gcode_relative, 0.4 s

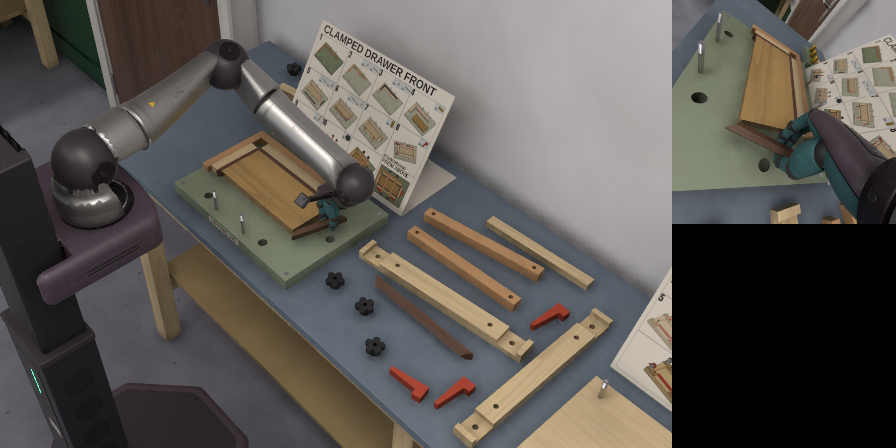R 506 -150 58, 0 0 -100, 38 93 0, 9, tips 15 35 124, 23 58 125, 6 59 124, -10 43 55, -22 42 51. Base. Camera -385 -1201 1440, 46 53 -71, 75 -66 0

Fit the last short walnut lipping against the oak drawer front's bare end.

G91 G1 X-0.4 Y0.9 Z-7.6 A0.1 B0.2 C-0.3 S0.0
